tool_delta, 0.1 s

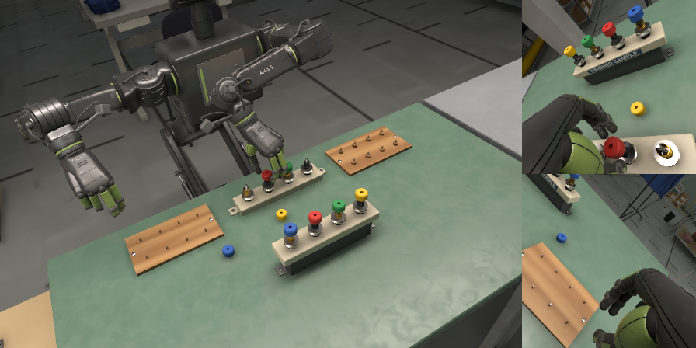R -393 596 595, -1 100 1, 67 1 -74, 25, tips 15 27 125, 23 66 125, 6 67 125, -10 41 66, -21 38 59. L -52 659 732, 0 100 -1, -81 1 58, 35, tips 15 -22 125, 23 -72 125, 6 -72 125, -10 -40 66, -21 -39 60. Base. Camera 743, -7 67 74, 100 10 0

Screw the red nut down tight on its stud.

R500500500t500500500i500500500m500501500r500500500l500500500 L500501501499499456498t500497500i500503500m500503500r500500500l500500500 B500500500
